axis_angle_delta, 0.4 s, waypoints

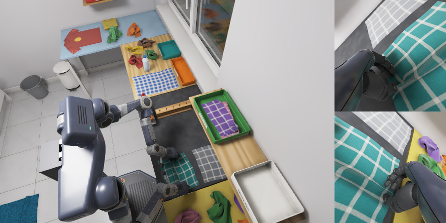R 400 -174 14, 1 1 -100, 100 -1 1, 14, tips 15 33 123, 24 63 125, 6 63 124, -10 40 65, -21 39 59. L 409 34 15, 1 0 -100, -100 9 -1, 16, tips 15 -35 123, 24 -66 125, 6 -64 124, -10 -40 65, -21 -39 59. Base. Camera 294 -445 1338, 13 55 -82, 95 -30 -6

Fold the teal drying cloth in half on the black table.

right position: -0.1 0.0 -0.2; rotation: 0.01 0.61 0.79 0.4; gripper: 0.0; thumb: 0.1 1.2 -0.3; index: -0.1 -1.0 -0.2; middle: 0.0 -0.6 -0.1; ring: 0.0 0.0 -0.4; little: 0.1 0.1 -0.4
left position: -0.3 0.0 -0.3; rotation: 0.74 0.47 0.48 0.2; gripper: 1.7; thumb: 0.0 0.6 0.2; index: 0.0 0.1 0.1; middle: 0.0 -0.1 0.2; ring: 0.0 0.0 0.1; little: 0.1 0.0 0.0
base: 0.0 0.1 0.0
